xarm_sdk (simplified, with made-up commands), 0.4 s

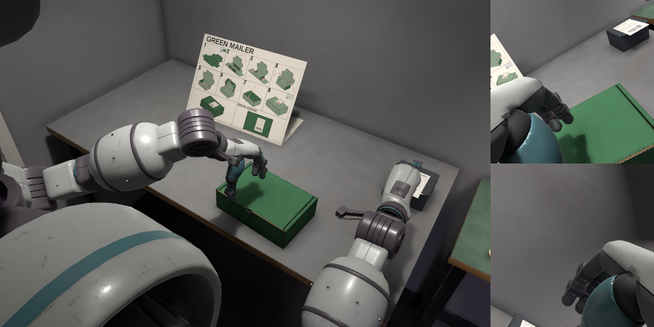R 819 -269 181, 76 0 -65, 65 -1 76, 27, tips 21 34 153, 34 81 155, 9 82 154. L 599 71 156, 1 -10 -99, -100 4 -2, 100, tips 22 2 153, 30 -118 154, 5 -118 154. Base. Camera -34 -365 900, 62 43 -66, 58 -81 2
right.set_servo_cartesian([819.1, -268.7, 180.9, 130.3, -0.4, 89.4])
right.set_gripper_position(195)
right.move_thumb(21.1, 33.6, 153.4)
right.move_index(33.9, 80.9, 154.7)
right.move_middle(9.3, 81.6, 154.5)
left.set_servo_cartesian([598.8, 71.3, 156.4, -179.0, -5.9, -92.6])
left.set_gripper_position(714)
left.move_thumb(21.5, 2.3, 153.3)
left.move_index(29.8, -118.4, 154.5)
left.move_middle(5.5, -117.8, 154.3)
base.move(0.0, 0.0, 0.0)

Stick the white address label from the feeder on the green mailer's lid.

right.set_servo_cartesian([825.7, -268.6, 163.4, 129.2, -0.1, 88.7])
right.set_gripper_position(177)
right.move_thumb(21.1, 34.9, 153.3)
right.move_index(33.9, 79.5, 154.7)
right.move_middle(9.3, 79.4, 154.5)
left.set_servo_cartesian([598.8, 71.6, 155.9, -179.1, -5.9, -92.6])
left.set_gripper_position(712)
left.move_thumb(21.5, 2.2, 153.3)
left.move_index(29.8, -117.8, 154.8)
left.move_middle(5.6, -117.5, 154.3)
